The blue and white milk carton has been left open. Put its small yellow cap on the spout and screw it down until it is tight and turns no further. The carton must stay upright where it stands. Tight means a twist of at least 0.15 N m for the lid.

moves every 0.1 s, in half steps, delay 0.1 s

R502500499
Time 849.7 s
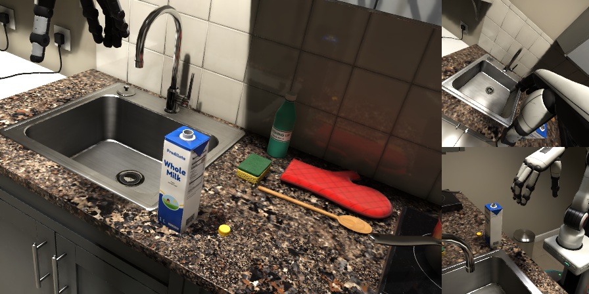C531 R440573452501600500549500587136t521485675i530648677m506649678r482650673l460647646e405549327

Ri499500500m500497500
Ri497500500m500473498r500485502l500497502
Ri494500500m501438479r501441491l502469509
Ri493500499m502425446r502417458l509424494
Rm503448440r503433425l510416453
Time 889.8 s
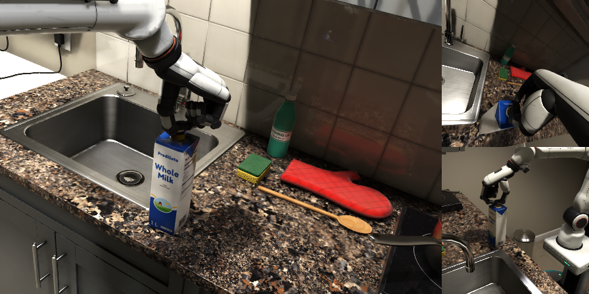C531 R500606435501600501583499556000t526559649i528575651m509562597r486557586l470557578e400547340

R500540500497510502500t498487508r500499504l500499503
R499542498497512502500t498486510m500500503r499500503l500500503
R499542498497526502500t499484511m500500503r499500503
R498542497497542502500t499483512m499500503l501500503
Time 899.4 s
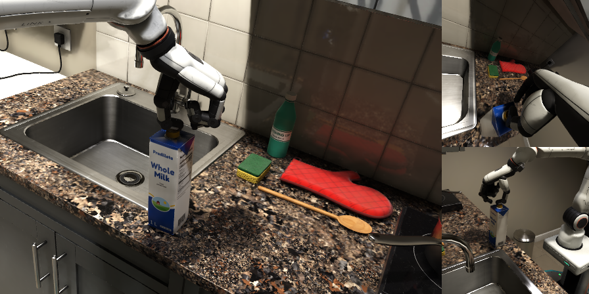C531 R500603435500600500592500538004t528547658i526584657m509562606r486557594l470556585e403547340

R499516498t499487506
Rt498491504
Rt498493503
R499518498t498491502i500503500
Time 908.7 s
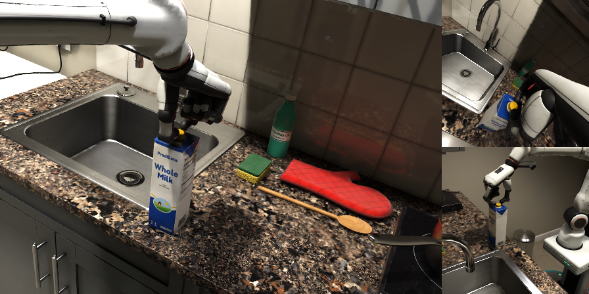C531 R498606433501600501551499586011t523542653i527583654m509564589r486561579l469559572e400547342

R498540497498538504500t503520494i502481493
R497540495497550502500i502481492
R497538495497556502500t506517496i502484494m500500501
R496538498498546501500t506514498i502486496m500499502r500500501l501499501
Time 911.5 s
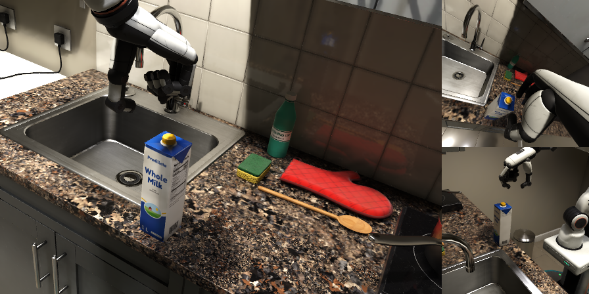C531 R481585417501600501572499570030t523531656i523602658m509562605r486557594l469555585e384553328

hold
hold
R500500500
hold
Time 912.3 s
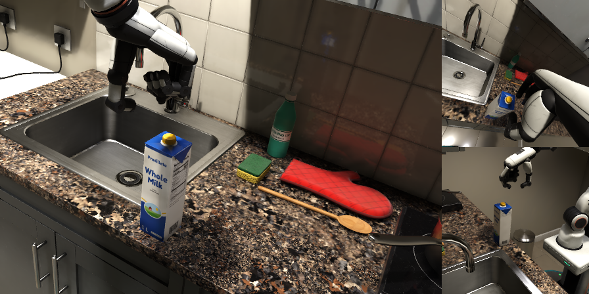C531 R482585418500600500572500570027t523533656i523600657m509562605r486557593l469555585e385553328

R539524529t500504498i501494498m500500499r500500499l501500499
R543536531t500499500i500501501m500500502r500500502l500500502
R539548529l500500501
R529554521
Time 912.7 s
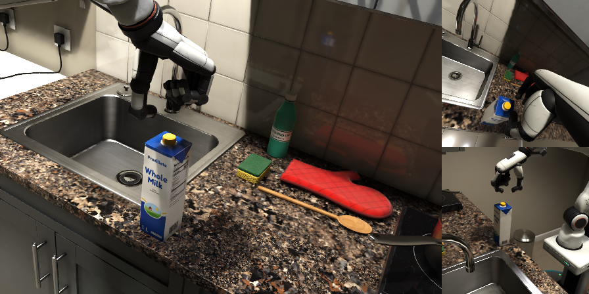C531 R491592424499600500572501570022t523536654i524596656m509562605r486557593l470555584e391550333

R518556512i500501500
R508550504
R503540501
R499528498
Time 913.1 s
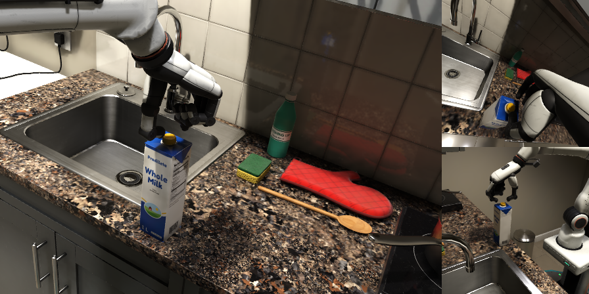C531 R494603427499600500572501570024t523535655i524598657m509562606r486557594l470555585e394549336

R499520498
hold
hold
hold
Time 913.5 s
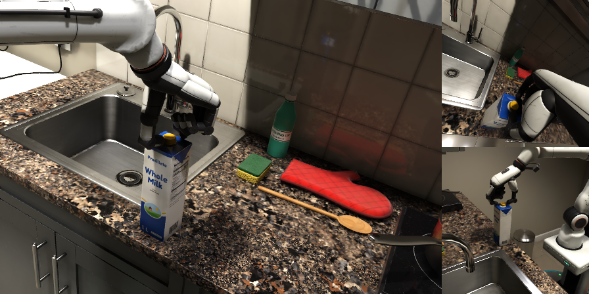C531 R494607427500600500572500570024t523535655i524598657m509562606r486557594l470555585e393549335

R500500500
Rt501504500i500497500
Rt501509500i501491500
Rt501512500i501488500
Rt500509500i501489500
Rt499499498i500499498m500500499r500500499l500500499
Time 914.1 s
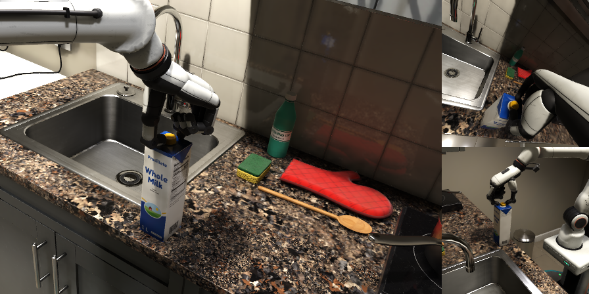C531 R494607427500600500572500570012t524542655i525590657m509562606r486557594l470555585e393549335

R500500500t500505495i501494494m500500496r500500496l501501497
Rt502513492i503487491m500499495l501501496
Rt502515494m500500495r500500496l501501496
Rt502518494i503484494m500500495r500500496l501501496
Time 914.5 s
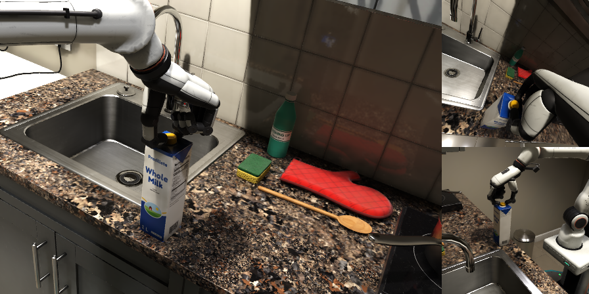C531 R494607427500600500572500570008t524544652i526586654m509561601r486557590l470556581e393549335

Rm500500496r500500496
Ri503483493m500500496r500501496l500501497
Rt502518493m500500496r500501496l500501497
Rm500500496r499501496l500501497
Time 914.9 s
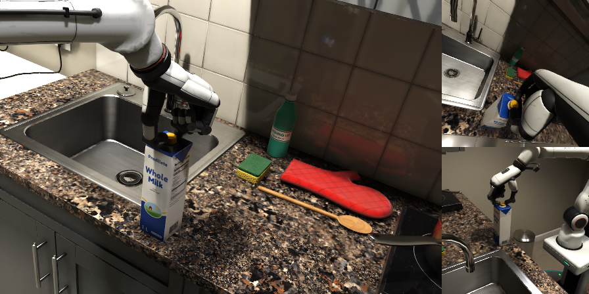C531 R494606427500600500572500570008t525545654i526586655m509562596r486557586l470557577e393549335

Rm500500496r499501496l500501497
hold
Rt502517493m500502498r500502498l500501498
hold
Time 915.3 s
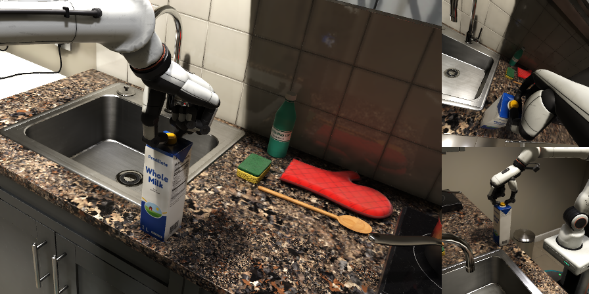C531 R494606427500600500572500570009t525545654i526586655m509564590r486560580l469559573e393549335

hold
Ri502484493m500501499r499502499
R500498500
R500494500
R500490500
R500488500t503516493i503485493
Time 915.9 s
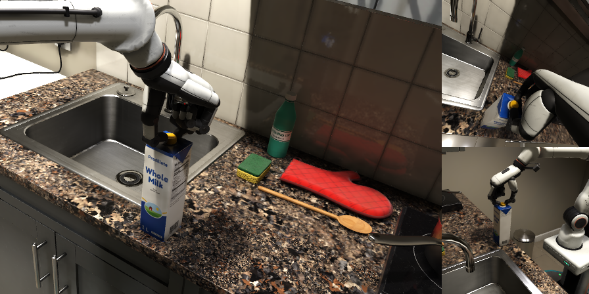C531 R494606427500600500572500570009t524545654i525586656m509564589r485561580l469560572e393549335

R502490503t503515493i503486493
R507490507t502514493i502487493
R513494513t502513494i502489494
R517494515i502489494
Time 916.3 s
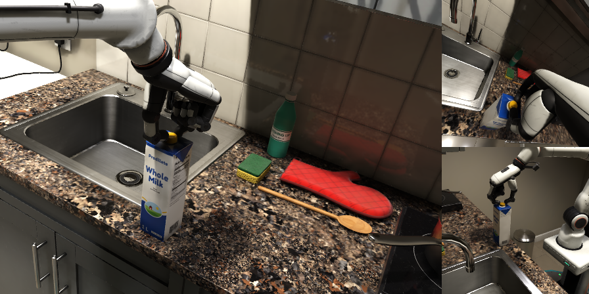C531 R494605428500600500572500570009t525545655i526585656m509564589r485561579l469560572e394549336

R521494517t501512495i502490495
R522496519t501511495
R521496520
R518498517t501513495i502487493
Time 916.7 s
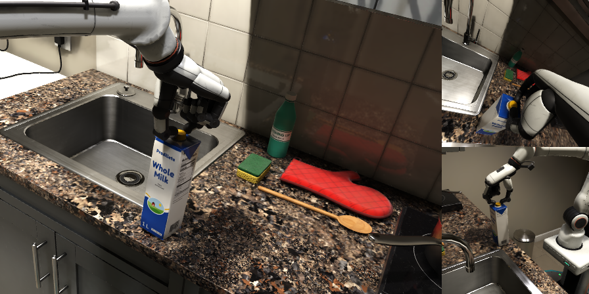C531 R499605431500600500572500570008t526546654i525586657m509564589r485561579l469560572e398548339

R516500513t500512496
R511500509i502487493
R505504504t500509497i502488494
R502506499t500505499i502491495
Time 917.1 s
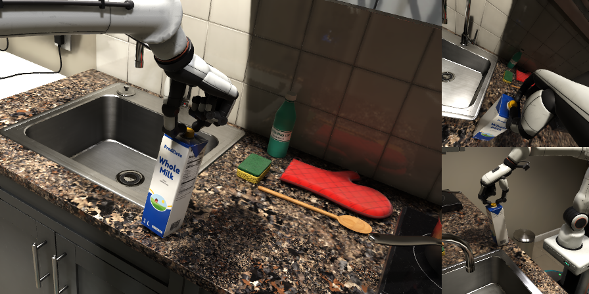C531 R502605435499600500572501570008t526547654i525587658m509564589r485561579l469560572e402547342

R501508497t499504500i501492496
R501512497t500505499i502491495
Rt500506499i502490495
R499510498t500508498i502489495
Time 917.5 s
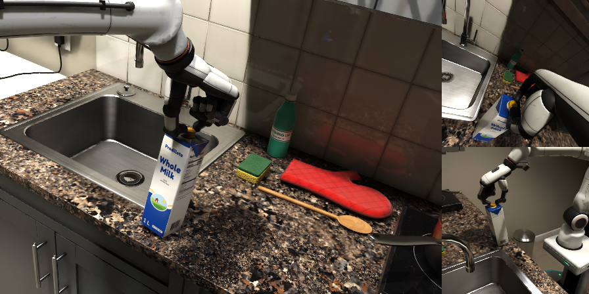C531 R502605435500600500572500570008t525546654i525586658m509564589r485561579l469560572e402547342

Rt500510497i502487494
Rt500511496i502486493
Ri503486493
R497508495
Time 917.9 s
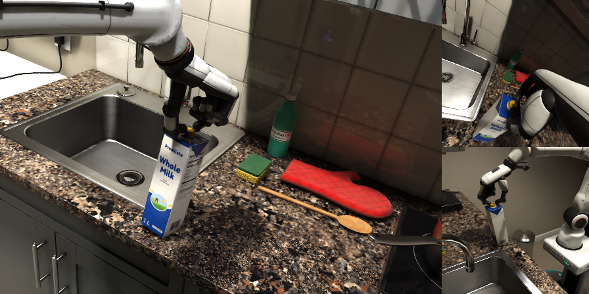C531 R502605435500600500572500570008t525546654i525586658m509564589r485561579l469560572e402547342

R492506491
R488504486
R484504484
R480506482
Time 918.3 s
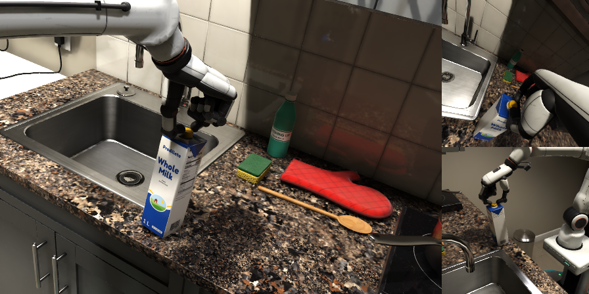C531 R501605434500600500572499570008t526546654i525586658m509564589r485561579l469560572e400547341

R479506480
R479506480t500510496i502488494
R482508481
R484508484
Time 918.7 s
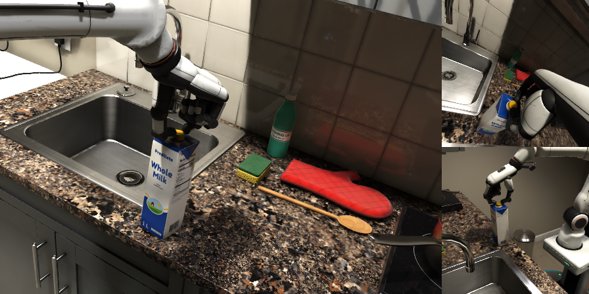C531 R497605430501600501572499570009t526545655i526585657m509564589r485561579l469560572e396548337

R487508487
R491508490t500513495
R493508493
R495508496
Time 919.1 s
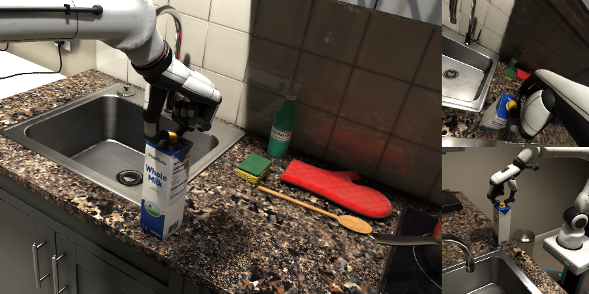C531 R494605427501600501572499570009t525544656i526584656m509564589r485561580l469560572e393549335

hold
hold
R497506499t500507498i501495498
R497504499t500501500i500499500
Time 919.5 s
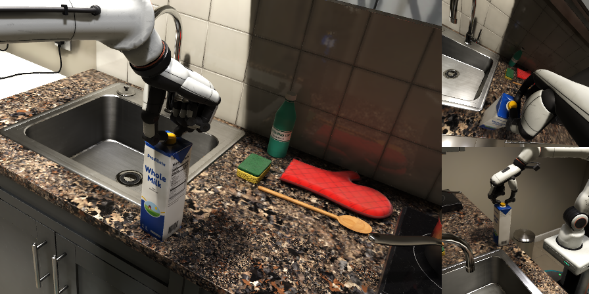C531 R494605427501600501572499570009t525544656i526584656m509564589r485561579l469560572e393549335

Rt500499500i500501500
Rt500498500i500502500
Rt500497500i500503500
Rt500496500i499503500
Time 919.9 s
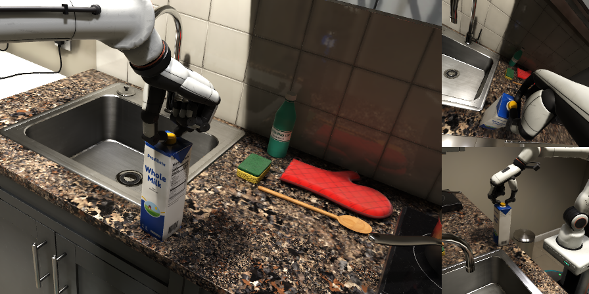C531 R494605427500600500572500570010t525543656i526586656m509564589r485561580l469560572e393549335

Rt499492500i498510500m500498506r500497504l501497503
Rt499493499i498514500m500497510r501496505l500498504
Ri499509500m500498511r500498508l501498508
Ri500502500m500500509r500499506l501500505
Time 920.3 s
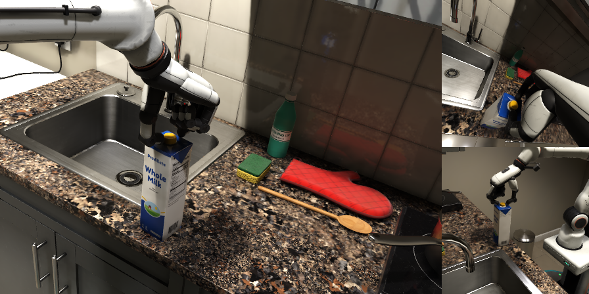C531 R494606427500600500572500570022t524536655i524596656m509562595r486558583l469557575e393549335

Rl501500503
Rm499500503r500500503l500500502
R502498499t499498500i499502500r500500503l500500502
R500490500t497493508i498507509m500500501r500500503l500500502
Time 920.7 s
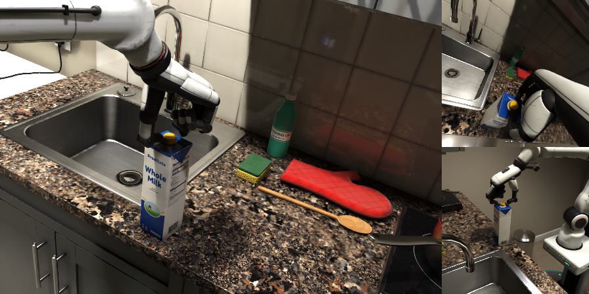C531 R494606427500600500572500570025t524534655i524599656m509562604r486557589l469557581e393549335

R501482502t496490516i498513520r500500503l501500502
R499474503500496500500t499487519i499510518
R499472503500490500500t503486512i500514509l501499501
R501472502500484500500t501488505i500512503l500499501
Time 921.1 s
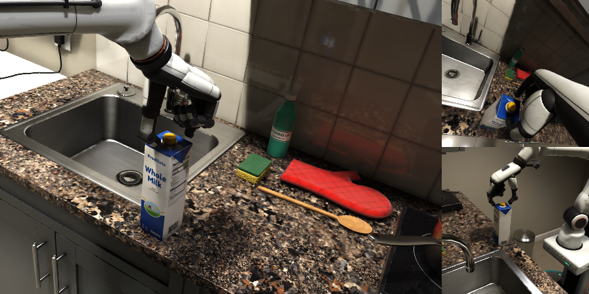C531 R494601427500600500570500571046t521520674i521613676m509562605r486557593l470557584e393549336

R501476502500482500500t501493501
R500482500500482500500t499495500
R500488500500484500500t499497500i500501500
R500494500500488500500
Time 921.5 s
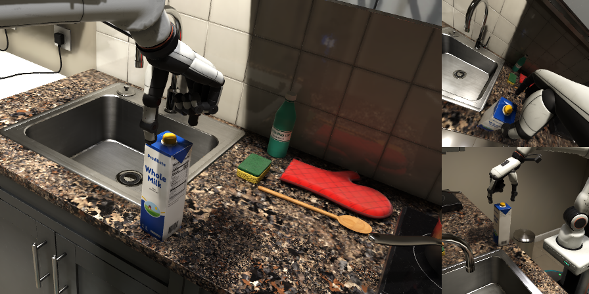C531 R494597428500600500561500579061t523511676i521624678m509562605r486557594l469556584e394548337

R500498500501492502500
R500500500501496502500
R502500499500498500500
hold
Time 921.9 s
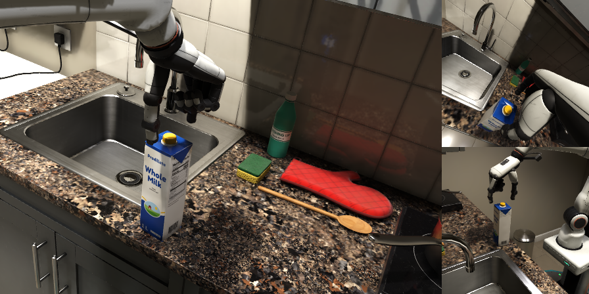C531 R494597428500600500556500583063t521509676i521624678m509562605r486557594l469556584e395548339

hold
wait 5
R497510499500496500500
R496524501500494500500
R497536499
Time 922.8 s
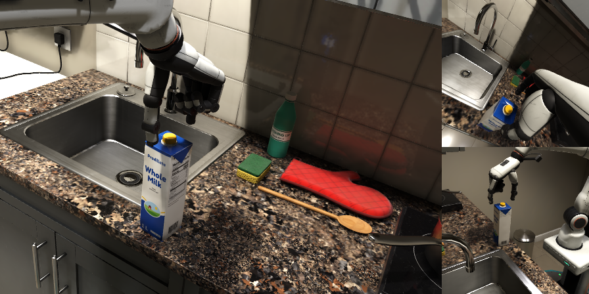C531 R493598428500600500554500584063t521509676i521624678m509562605r486557594l469556584e395548339

R497544499
R499546498
R499544498
R500532500
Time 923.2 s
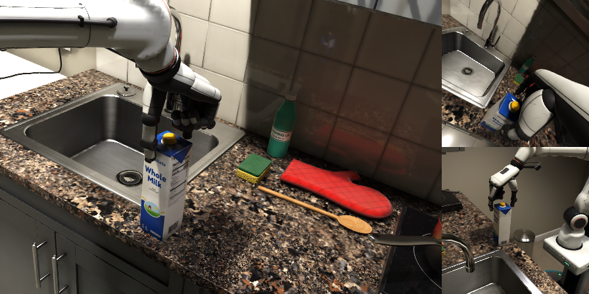C531 R493608428500600500553500585063t521509676i521624678m509562605r486557594l469556584e394548338

R500520500
R500510500
R499504498m500500501
hold
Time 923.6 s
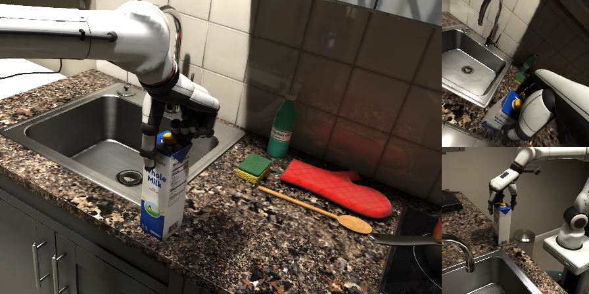C531 R493611428500600500553500585063t521509676i521624678m509562604r486557594l469556584e394548338

hold
R499500498t500504500i500497500
R499496498t500510500i500492500
Rt500512498i500488498
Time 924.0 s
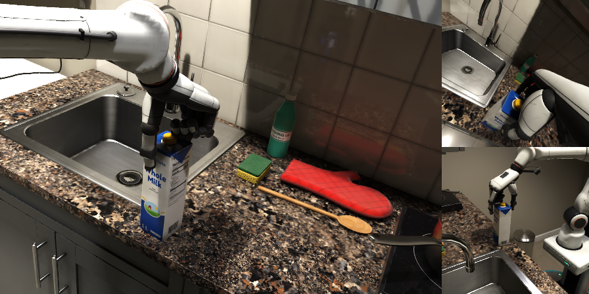C531 R493611428500600500553500585060t521511676i521622678m509562605r486557594l469556584e394548338

Rt500511493i500488492
Rt500509489i500490489
Rt500503501i500498503m500500499r500500499l501500499
Rt501507506i501495507m500500496r500500496l501500497
